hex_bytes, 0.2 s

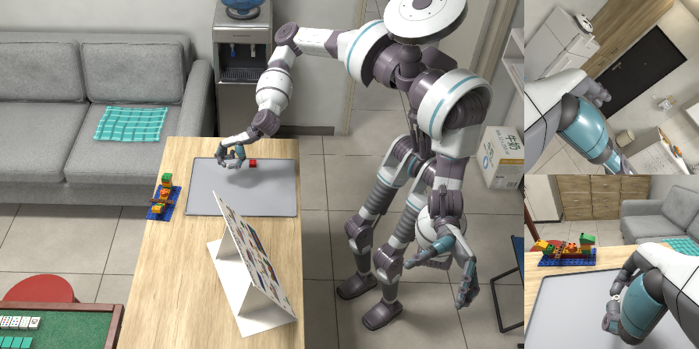R -135 1519 1658, -21 88 -43, -89 1 45, 2, tips 24 41 132, 27 71 135, 9 56 79. L 416 1092 795, -71 16 -69, -70 0 71, 119, tips 21 14 152, 30 -130 154, 6 -130 154. Base. Camera 1616, 0 68 73, 100 0 0

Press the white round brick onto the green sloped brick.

94E98D86172B80399AFED800800800800800800800800800800800800800800800000800800800800800800800800800800800800
